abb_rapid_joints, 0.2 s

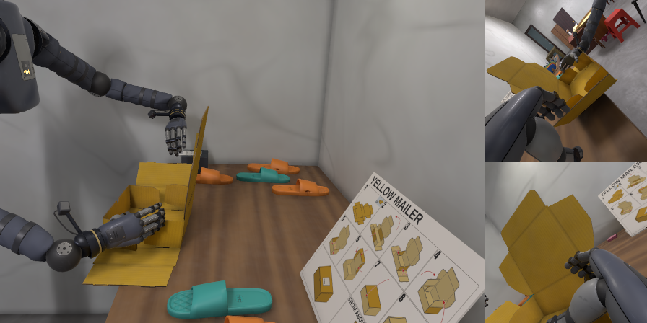R joints -19 3 14 84 130 -55 -55, 414 -188 100, 44 90 -4, 86 -40 32, 82, tips 14 -3 125, 21 95 125, 4 94 125, -12 95 122, -28 94 107. L joints 46 47 -55 67 123 -77 -107, 521 236 146, 9 -38 -92, 25 90 -34, 57, tips 15 -11 124, 21 -83 125, 4 -83 125, -13 -84 122, -28 -86 109. Torso joints 820. Base. Camera 437 -1201 529, 22 94 -28, 98 -22 4
T_ROB_R: MoveAbsJ [-19.3,2.8,14.3,84.2,129.7,-54.7,-54.7], vmax, fine, tool0;
T_ROB_R: g_MoveTo 82.4;
T_ROB_R: Set_thumb [13.9,-2.6,124.6];
T_ROB_R: Set_index [21.0,95.1,125.1];
T_ROB_R: Set_middle [4.4,94.5,125.1];
T_ROB_R: Set_ring [-12.3,94.6,122.0];
T_ROB_R: Set_little [-27.8,94.5,107.2];
T_ROB_L: MoveAbsJ [45.6,46.8,-55.3,67.1,123.1,-77.0,-107.3], vmax, fine, tool0;
T_ROB_L: g_MoveTo 57.4;
T_ROB_L: Set_thumb [15.0,-10.5,124.2];
T_ROB_L: Set_index [20.9,-83.1,125.3];
T_ROB_L: Set_middle [4.4,-82.7,125.4];
T_ROB_L: Set_ring [-12.6,-84.1,121.8];
T_ROB_L: Set_little [-27.6,-85.6,109.2];
Set_torso [820.2];
Set_base [0.0,0.0,0.0];

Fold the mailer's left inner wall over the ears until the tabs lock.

T_ROB_R: MoveAbsJ [-18.9,2.7,14.4,82.9,130.0,-55.1,-54.8], vmax, fine, tool0;
T_ROB_R: g_MoveTo 84.3;
T_ROB_R: Set_thumb [10.6,-3.9,124.2];
T_ROB_R: Set_index [21.0,95.3,125.0];
T_ROB_R: Set_middle [4.4,94.7,125.1];
T_ROB_R: Set_ring [-15.4,94.5,121.3];
T_ROB_R: Set_little [-27.6,95.7,106.8];
T_ROB_L: MoveAbsJ [43.9,42.5,-55.3,58.5,121.5,-77.8,-113.4], vmax, fine, tool0;
T_ROB_L: g_MoveTo 57.7;
T_ROB_L: Set_thumb [15.2,-10.2,124.2];
T_ROB_L: Set_index [20.9,-83.3,125.3];
T_ROB_L: Set_middle [4.4,-82.8,125.5];
T_ROB_L: Set_ring [-12.6,-84.6,121.8];
T_ROB_L: Set_little [-27.7,-85.6,109.2];
